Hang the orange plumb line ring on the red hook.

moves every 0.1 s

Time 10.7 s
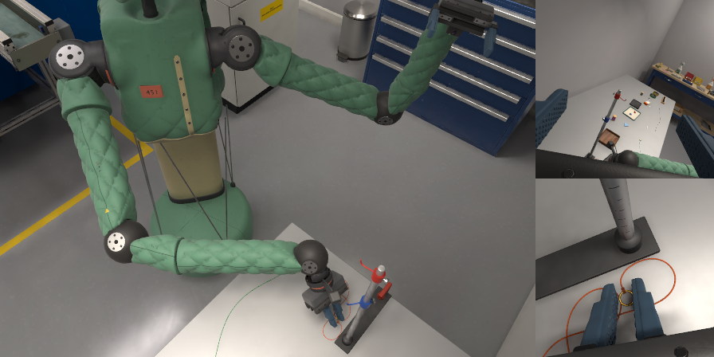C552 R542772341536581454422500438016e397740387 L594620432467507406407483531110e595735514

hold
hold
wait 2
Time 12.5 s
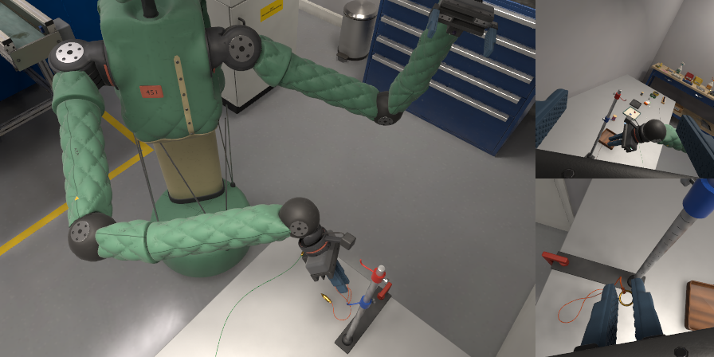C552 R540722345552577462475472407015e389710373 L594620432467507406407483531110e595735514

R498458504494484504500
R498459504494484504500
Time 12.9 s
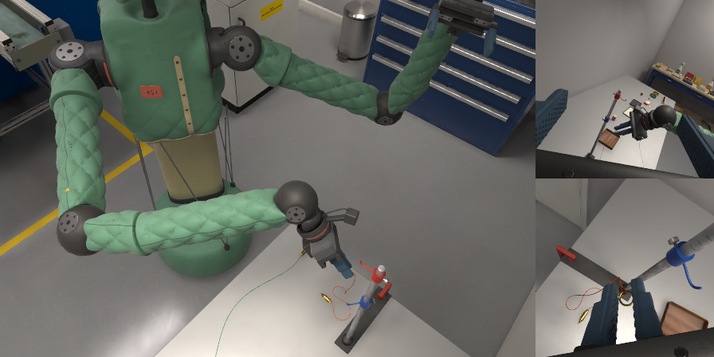C552 R540705347556577469500462407015e388699371 L595620432467507406407483531110e595735514

R498460504493484504500
R498458504494484504500
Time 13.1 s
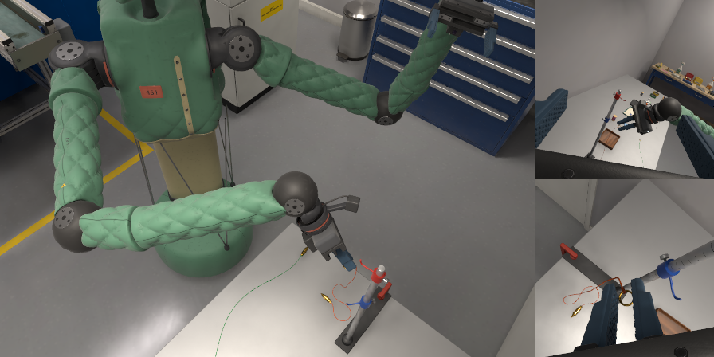C552 R540697347557577471512457410015e388693371 L594620432467507406407483531110e595735514

R498459505494484503500
R498459504494484503500
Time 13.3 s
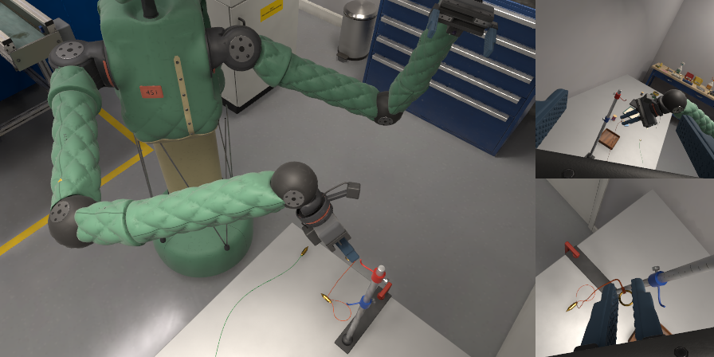C552 R540688348559577475524454415015e388688370 L595620432467507406407483531110e595735514

R497460504494484504500
R497459504493484504500
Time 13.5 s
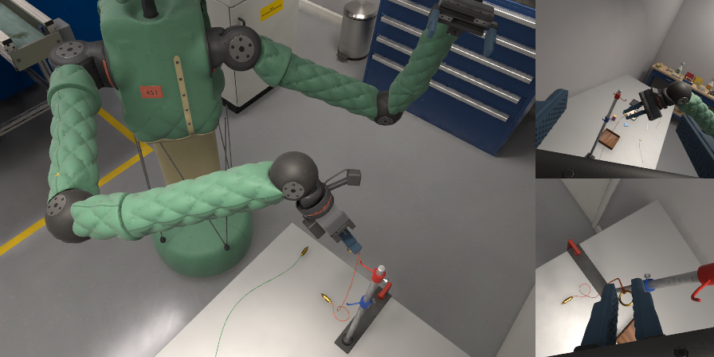C552 R540680349559578478535451420015e388682370 L594620432467507406407483531110e595735514

R498459504493483503500
R498460504494484503500
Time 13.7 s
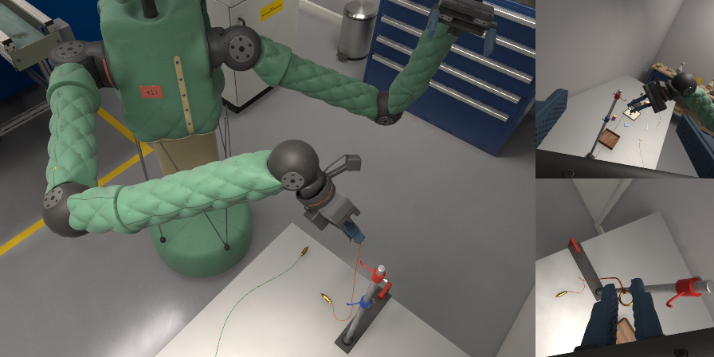C552 R540672349560578482546448428015e389677371 L594620432467507406407483531110e595735514

R498468500495487503500
R499476496496489502500
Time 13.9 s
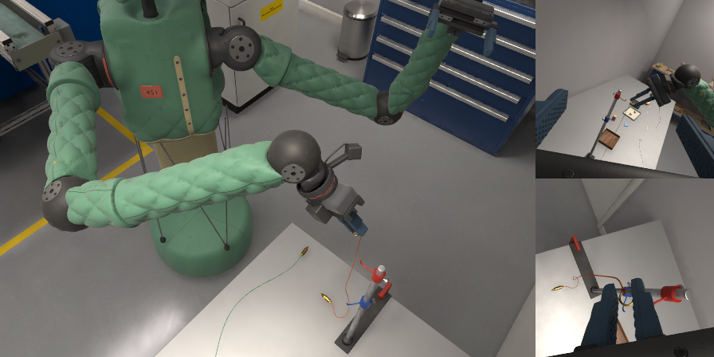C552 R540665349559579484553447434015e390672371 L594620432467507406407483531110e595735514

R500489487497493502500
R501500481498497501500
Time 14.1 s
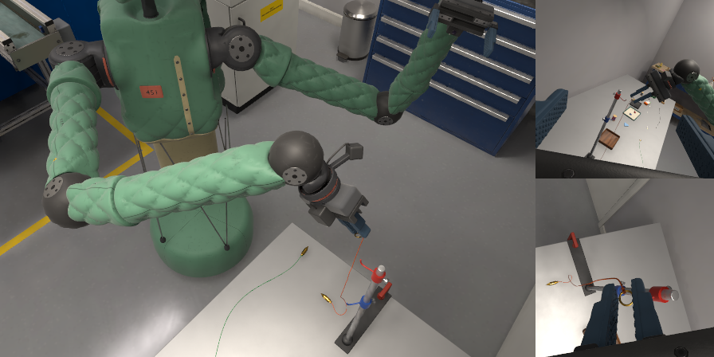C552 R540664345559579485557446438015e392670372 L594620432467507406407483531110e595735514

R501505483
R501505488
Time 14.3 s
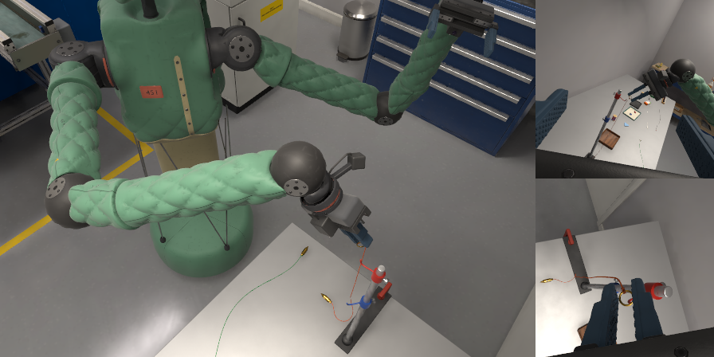C552 R541666342559579486557446438015e393671372 L595620432467507406407483531110e595735514

R500502494
hold
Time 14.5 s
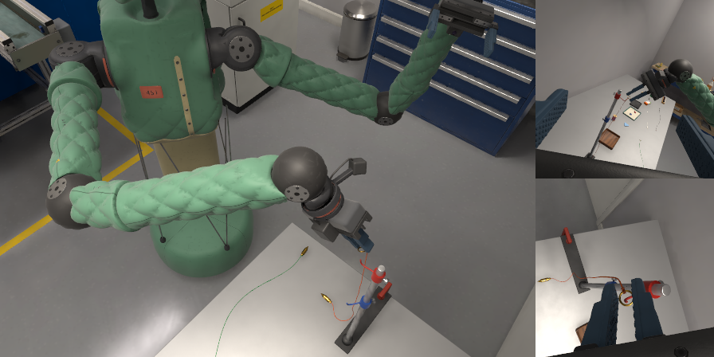C552 R541666340559579485557446438015e393671372 L595620432467507406407483531110e595735514

hold
R498498501
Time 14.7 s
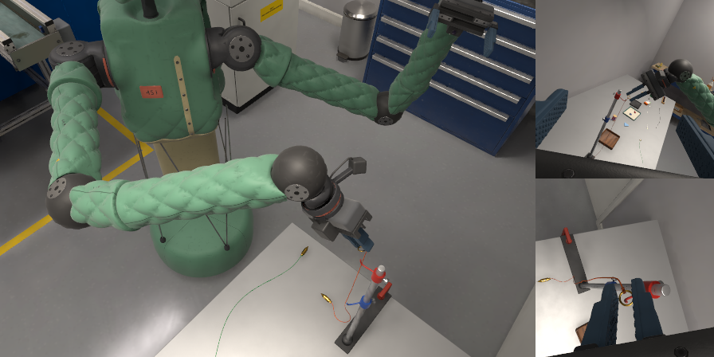C552 R541666341559579485557446438015e393671372 L594620432467507406407483531110e595735514

hold
hold
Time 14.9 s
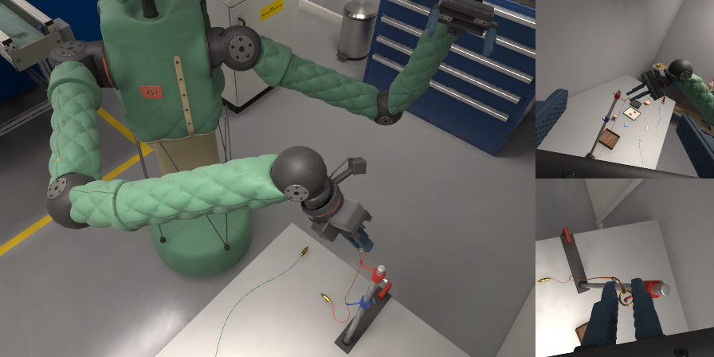C552 R541666340559579485557446438015e393671372 L594620432467507406407483531110e595735514

R498497501
R497496502e509506503
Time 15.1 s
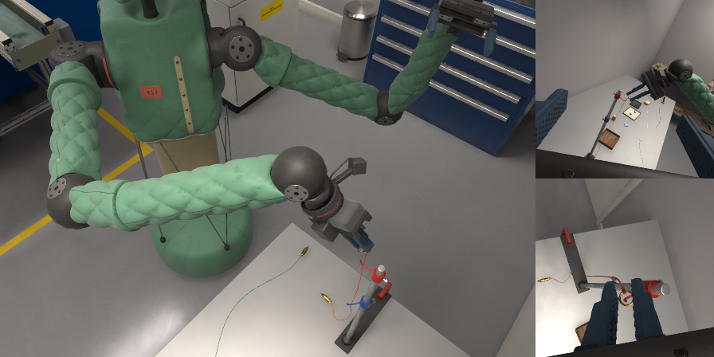C552 R541666340559579485557446438015e393671372 L595620432467507406407483531110e595735514

Re509506503
hold
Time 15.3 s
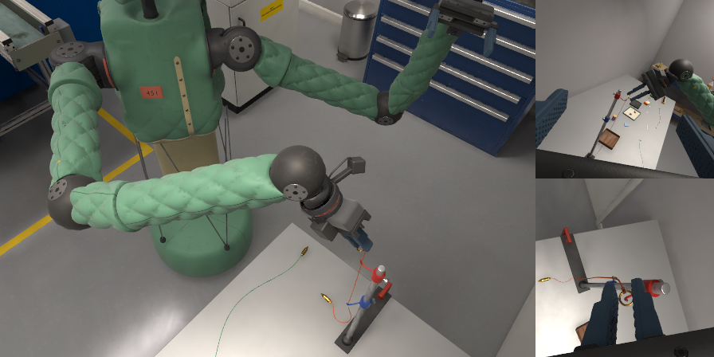C552 R540666340559579485557446438015e393672372 L594620432467507406407483531110e595735514

hold
hold
